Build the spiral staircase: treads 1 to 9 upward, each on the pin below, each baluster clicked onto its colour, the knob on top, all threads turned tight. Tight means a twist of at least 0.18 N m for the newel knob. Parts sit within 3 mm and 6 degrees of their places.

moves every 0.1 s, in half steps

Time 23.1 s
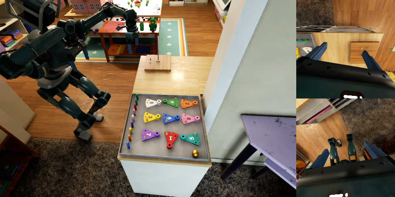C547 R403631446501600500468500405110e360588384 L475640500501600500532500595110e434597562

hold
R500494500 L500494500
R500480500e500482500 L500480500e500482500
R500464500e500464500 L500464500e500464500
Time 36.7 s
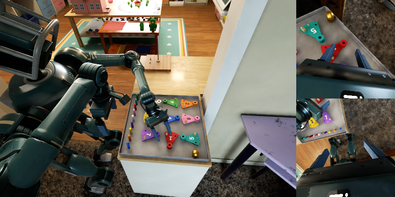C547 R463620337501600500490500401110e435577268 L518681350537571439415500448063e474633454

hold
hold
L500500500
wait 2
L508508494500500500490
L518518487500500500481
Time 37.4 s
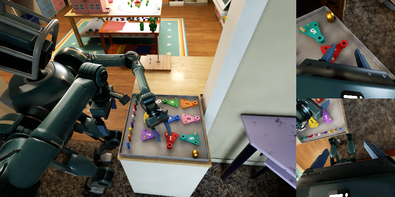C547 R463620337501600500490500401110e435577268 L519682349537571439414500448056e474633454

L523526478
L527530475500500500490
L521530475
L516526478
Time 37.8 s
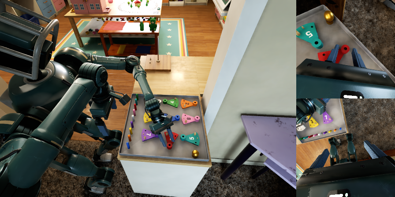C547 R463620337501600500490500401110e435577268 L524688344536571439414500448041e476636447

L509518486
L506512491
hold
hold
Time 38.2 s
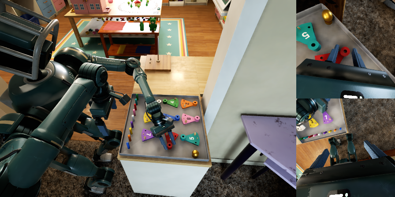C547 R463620337501600500490500401110e435577268 L525691342536571439414500448041e476638444

hold
L501500502500500500460
hold
hold
L500500500
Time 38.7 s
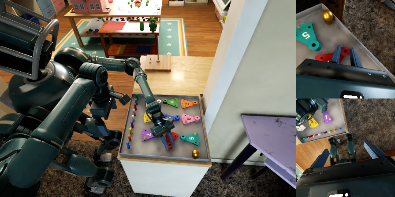C547 R463620337501600500490500401110e435577268 L525691342536571439414500448028e476638444

hold
hold
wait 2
L500482500
L500462500
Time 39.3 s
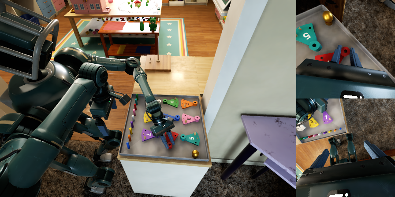C547 R463620337501600500490500401110e435577268 L525688342536571439414500448027e476637444

L501436502e507460510
L499422508500498500500
L499426528500492500500
L499442556500486500500
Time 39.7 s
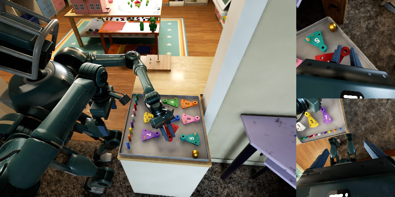C547 R463620337501600500490500401110e435577268 L525673347539571441417500445027e477629448

L496456582502478499500
L493466602501472502500
L494472609500470500500
L495474611500470500500e461484581
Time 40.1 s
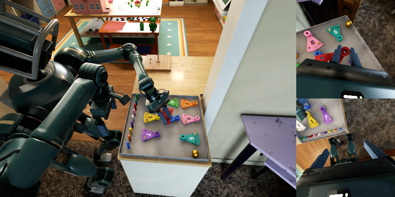C547 R463620337501600500490500401110e435577268 L524666368550570450429500429027e471625465

L494474609500470500500e457480577
L493474612501470502500e454480572
L493474612501470502500e448486571
L495472611503470500500e448482564
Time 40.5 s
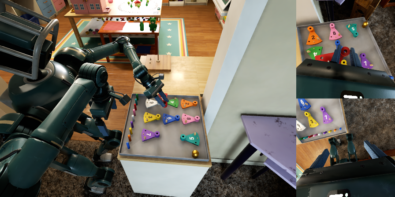C547 R463620337501600500490500401110e435577267 L522660392560571462447499415027e461622481

L495472611502470499500
L493474612500470500500
L492474610500470500500
L495472611501470502500
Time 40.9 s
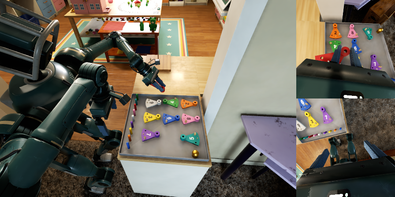C547 R463620337501600500490500401110e435577268 L521654416567570476467500406027e448619493

L495472611501470502500
L495472611500470500500e436486538
L492474610500470500500e434488532
L492472610503470500500e439490528
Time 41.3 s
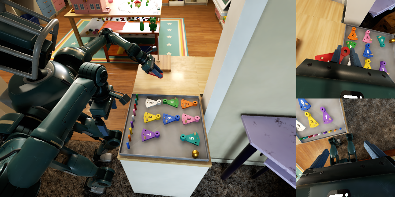C547 R463620337501600500490500401110e435577268 L519648440570571491488499401027e434617501

L493472612503470500500
L495472611500470500500
L492474610500470500500
L492472610500470500500
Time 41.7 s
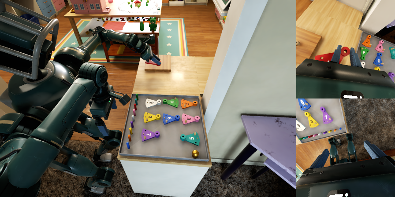C547 R463620337501600500490500401110e435577268 L518642464570571507510500401027e422616506

L492472610500470500500
L493472612502470499500
L493472612503470500500
L492472610501468502500
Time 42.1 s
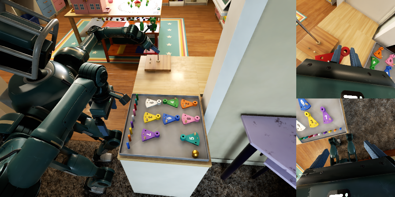C547 R463620337501600500490500401110e435577268 L516636488567571523532500405027e414616507

L492472610500468500500
L492472610502470499500
L493472608502472499500
L493474602500472500500
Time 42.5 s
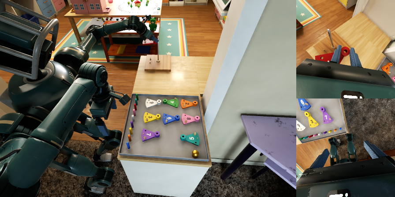C547 R463620337501600500490500401110e435577268 L514631509561571535550500413027e411615508

L494478586500476500500
L496482568500482500500
L497488547503488500500
L499492528503492500500
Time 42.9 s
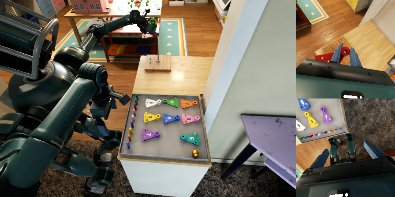C547 R463620337501600500490500401110e435577268 L513627525555571544562500422027e413615507

L498496511
L500498503500498500500
L500500500
hold
hold
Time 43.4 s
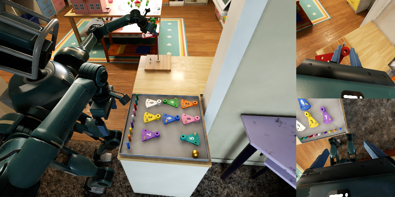C547 R463620337501600500490500401110e435577268 L513627526554571545563500423027e413615507

hold
hold
L510502510
L522502523
L534504532
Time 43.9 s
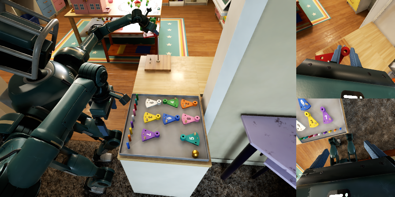C547 R463620337501600500490500401110e435577268 L516627529554571545563500422027e415615507

L535506534
L525514524
L511520512
L502522503
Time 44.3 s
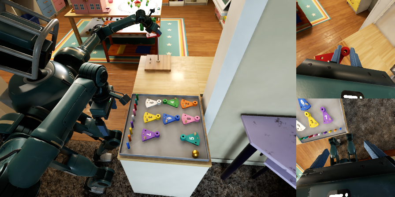C547 R463620337501600500490500401110e435577268 L521631533554571545563500423027e419615506

L500520500
L499518498
L500514500
L500506500
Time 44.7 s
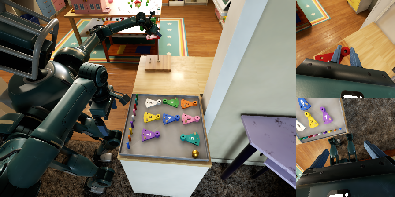C547 R463620337501600500490500401110e435577268 L521634533554571545563500422027e418616506

hold
hold
L500518500
L500540500
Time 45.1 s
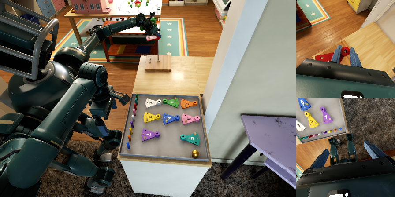C547 R463620337501600500490500401110e435577268 L521636533554571545563500423027e418616507

L500566500
L500582500
L500590500
L500590500
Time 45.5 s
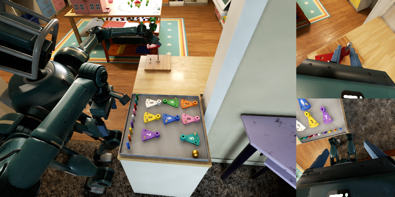C547 R463620337501600500490500401110e435577268 L521654533555571545563501423027e415617507

L500590500
L500590500
L500588500
L500582500
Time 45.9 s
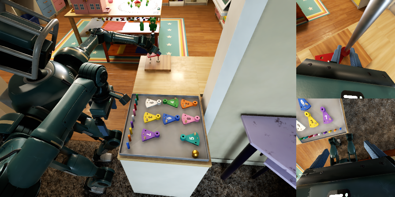C547 R463620337501600500490500401110e435577268 L521673533555571545563501422027e417618507

L500564500
L500544500
L498526501
L498514501
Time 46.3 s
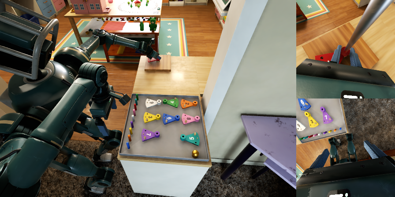C547 R463620337501600500490500401110e435577268 L521682533555571545563500422027e419620506

hold
L500502500
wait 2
L500500500500500500513
hold
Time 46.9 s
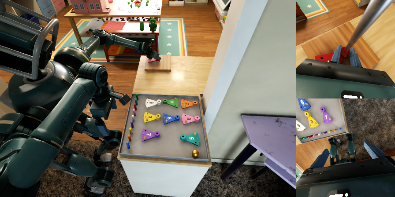C547 R463620337501600500490500401110e435577268 L521682533555571545563500422027e419620506

hold
hold
hold
hold
L495486496
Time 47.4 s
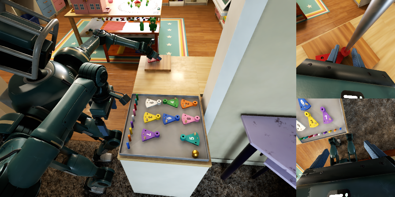C547 R463620337501600500490500401110e435577268 L521682533555571545563501422040e419620506

L488472491500500500506
L475460479
L463456467500500500509
L467458455500502500500
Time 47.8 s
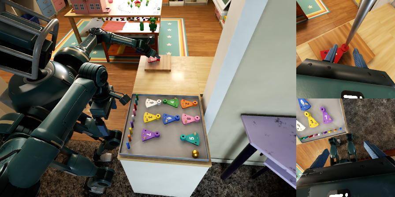C547 R463620337501600500490500401110e435577268 L516675529555571545563501422049e413617507

L480466445500506500500
L506482428500510500500
L527498413498516501503
L542506402498520501500
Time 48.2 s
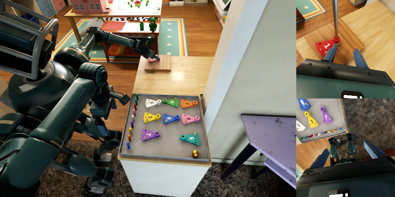C547 R463620337501600500490500401110e435577268 L516670514558571540557500418052e412617508

L548508400500522500500
L550510396500522500500
L550512396500520500500e559516486
L550510396500522500500e561514482
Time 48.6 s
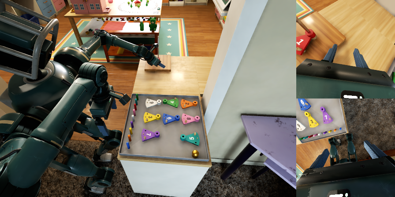C547 R463620337501600500490500401110e435577268 L526672492563571531544501410052e424621505

L549508399500522500504e565514477
L548510397500522500500
L548508397499522498500
L548510397499522498500
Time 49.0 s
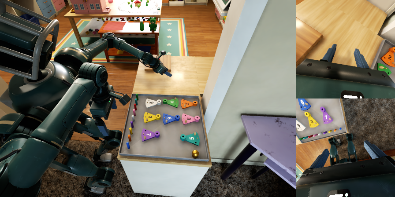C547 R463620337501600500490500401110e435577268 L537674470568571520528500404056e437624499

L549510399500520500500
L549510399500520500500
L548510397500522500503
L547510398500522500500e557506450
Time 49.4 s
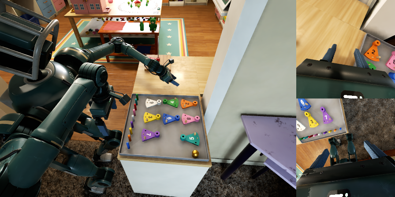C547 R463620337501600500490500401110e435577268 L547676448570571510513501401056e451628490

L548508397497522500504
L548506400499520498500
L544510405500520500500
L536508421500518500500
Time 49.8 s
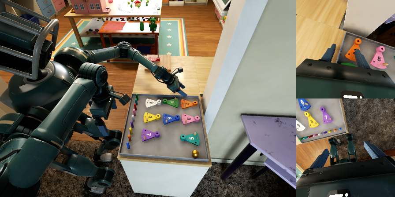C547 R463620337501600500490500401110e435577268 L557678426570571499498500400060e463630477

L530504436499514498500
L521502457499508498500
L513502473500506500500
L504502489
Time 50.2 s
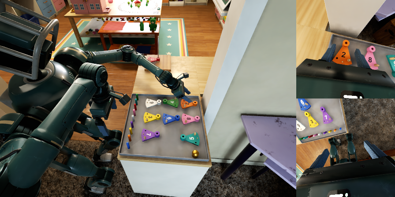C547 R463620337501600500490500401110e435577268 L562679416570571493490500400060e468631469

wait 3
L500500500
hold
hold
L510510500500500500494
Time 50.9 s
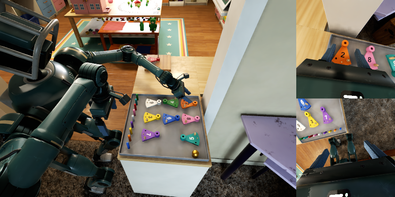C547 R463620337501600500490500401110e435577268 L562679415570571493490500401060e468631469

L522522499500500500484
L533534498
L538538497500500500495
L535536497
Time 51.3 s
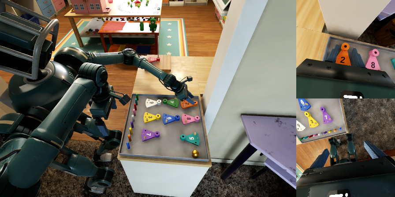C547 R463620337501600500490500401110e435577268 L569685415570571493490500401041e470634463

L528528497
L520520497
L512512499
L506506498
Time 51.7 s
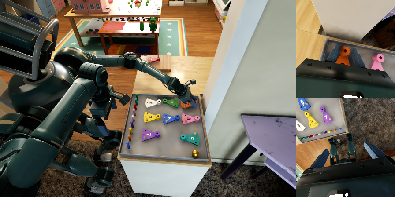C547 R463620337501600500490500401110e435577268 L573690415570571493490500401041e472636458

hold
hold
L500500503500500500460
hold
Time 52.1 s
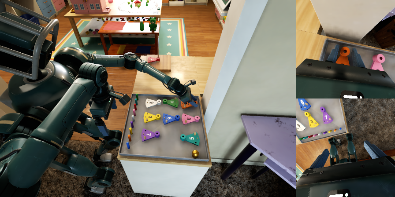C547 R463620337501600500490500401110e435577268 L574690414570571493490500401040e472637457

hold
hold
hold
hold
L500482500
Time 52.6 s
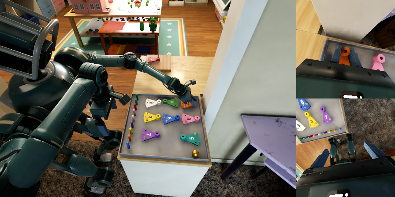C547 R463620337501600500490500401110e435577268 L573690415570571493490500401027e472637458

L500460500
L500436500e502464513
L496424505500498500500
L486426525500494500500
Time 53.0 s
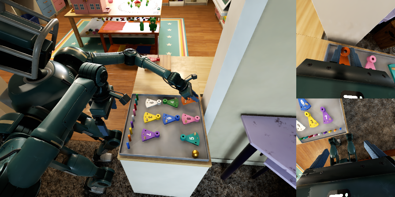C547 R463620337501600500490500401110e435577268 L573678415570571493490500400027e472630460

L476436548500492500500
L464448569500488500500
L455458583500486500500
L451462591500484500500
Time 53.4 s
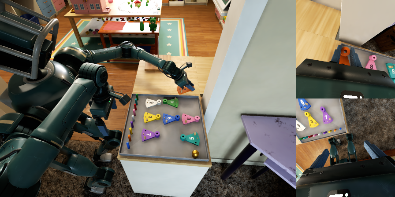C547 R463620337501600500490500401110e435577267 L566667429571570499499500400027e466625474

L451462591498484501500
L451462591498482501500
L450464594501482502500
L450464594501484502500
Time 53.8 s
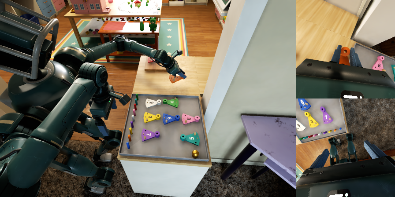C547 R463620337501600500490500401110e435577267 L555659448570571508511500401027e455622487

L450462594500484500500
L449462593500484500500e442478546
L451462591500482500500
L451462591500482500500
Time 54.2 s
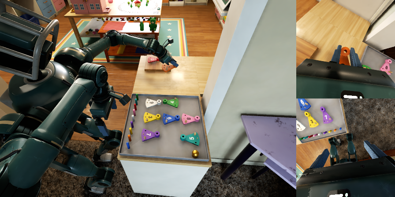C547 R463620337501600500490500401110e435577268 L544650468569570516523500403027e441618497

L451462591501484502500
L449462593501484502500
L451462591500484500500
L451462591500482500500
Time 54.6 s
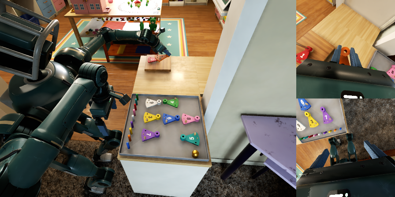C547 R463620337501600500490500401110e435577268 L533642488566571525535500406027e428617504

L451462591500484500500
L451462591500484500500
L452462593500484500500
L452464590501482502500
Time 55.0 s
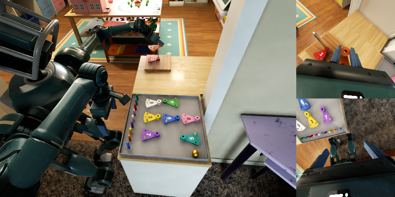C547 R463620337501600500490500401110e435577268 L523634508563571532546500411027e417616507

L453466585501484502500
L461470571500486500500
L470476557500490500500
L480484540500494500500
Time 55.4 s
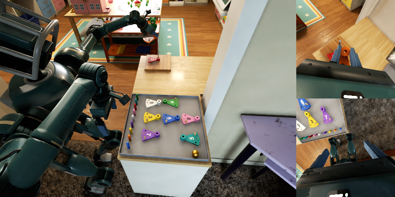C547 R463620337501600500490500401110e435577268 L515628522559571538554500416027e411616508

L488490524500496500500
L494494509
hold
L500500500
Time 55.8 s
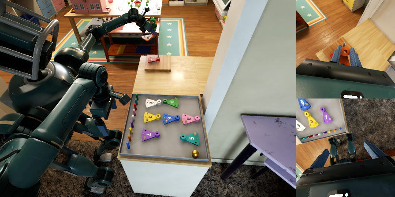C547 R463620337501600500490500401110e435577268 L512626527558571539556500417027e410616508

hold
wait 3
L512502509
L527502520
L539504526
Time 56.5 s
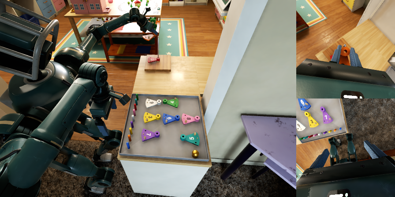C547 R463620337501600500490500401110e435577268 L515627529558571539556500417027e413616507

L540508527
L527514520
L512520509
L501522502
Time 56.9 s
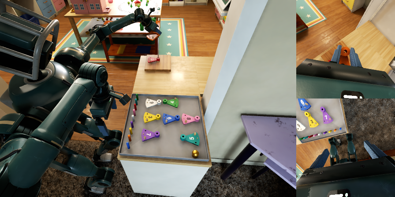C547 R463620337501600500490500401110e435577268 L521630533558571539556500417027e418616507

L498522501
L500518500
L499514498
L499508498
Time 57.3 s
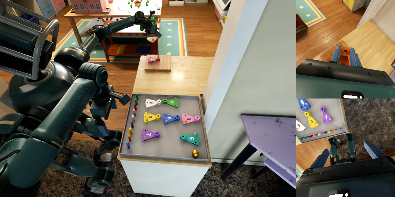C547 R463620337501600500490500401110e435577268 L521633533558571539556500417027e416616507

hold
hold
hold
L500514500
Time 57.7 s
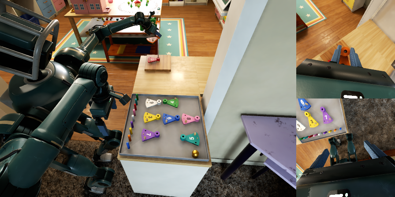C547 R463620337501600500490500401110e435577268 L521634533559571539556500417027e416616507

L500534500
L500558500
L500574500
L500582500
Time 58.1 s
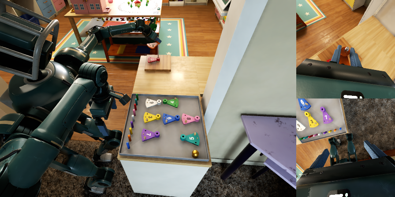C547 R463620337501600500490500401110e435577268 L521647533558571539556500417027e414617507

L500584500
L499582498
L499582498
L500578500
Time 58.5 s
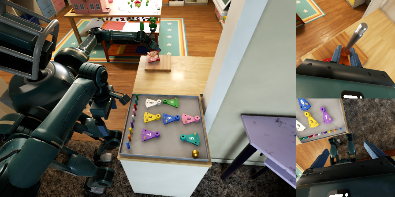C547 R463620337501600500490500401110e435577268 L521665533559571540556500417027e414618507

L500570500
L499552498
L499536498
L500522500
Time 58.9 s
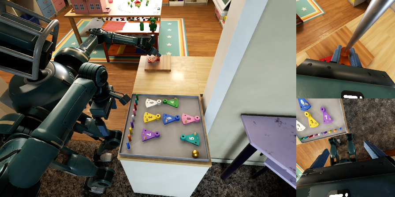C547 R463620337501600500490500401110e435577268 L521676533559571540556500417027e415619507

L500512500
L500504500
hold
hold
hold
